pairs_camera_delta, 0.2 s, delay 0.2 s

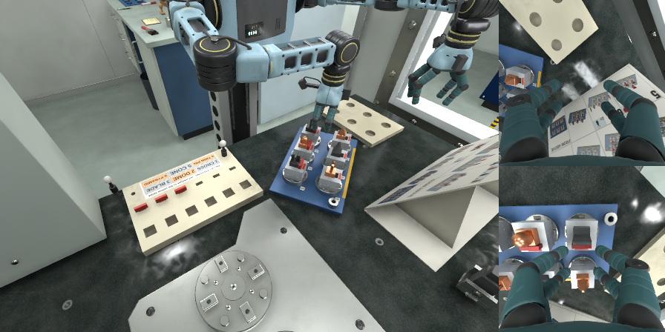R 227 -133 749, 3 70 72, 42 -66 62, 37, tips 19 -26 131, 19 26 131, -19 26 131, -19 -26 131. L 486 -188 659, 3 70 71, 99 6 -10, 60, tips 19 38 131, 19 -38 131, -19 -38 131, -19 38 131. Base. Camera 548, -2 -70 -71

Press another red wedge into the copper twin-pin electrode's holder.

R: position x=-50 y=-14 z=-50 rotation rx=+0.0 ry=+2.5 rz=+2.5 grip=-1 thumb thumb_x=+0 thumb_y=+0 thumb_z=+0 index index_x=+0 index_y=+0 index_z=+0 middle middle_x=+0 middle_y=+0 middle_z=+0 ring ring_x=+0 ring_y=+0 ring_z=+0 | L: position x=+0 y=-1 z=+0 grip=-1 thumb thumb_x=+0 thumb_y=+0 thumb_z=+0 index index_x=+0 index_y=+0 index_z=+0 middle middle_x=+0 middle_y=-1 middle_z=+0 ring ring_x=+0 ring_y=+0 ring_z=+0 | base forward=+0 left=+0 turn_left=+0.0
